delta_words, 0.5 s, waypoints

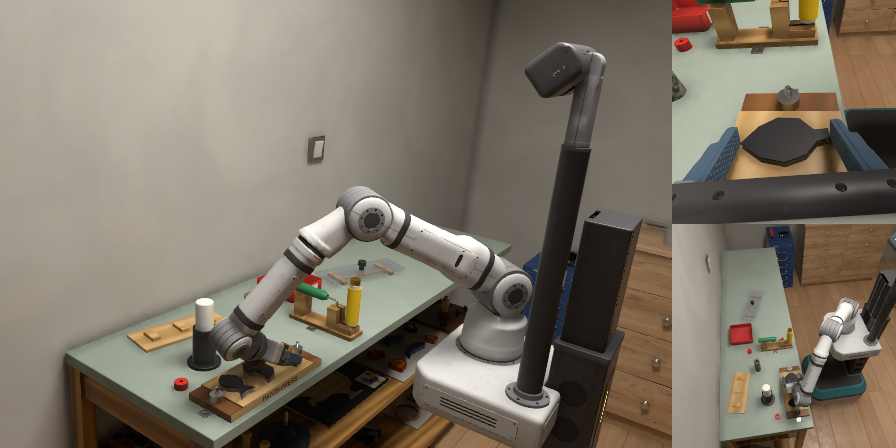R -76 719 1274, 41 52 75, 87 0 -49, 90. Base. Camera 1564, 2 29 96, 100 -8 0

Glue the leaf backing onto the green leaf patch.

R right 0 tipnear 1 open 15 B500500500
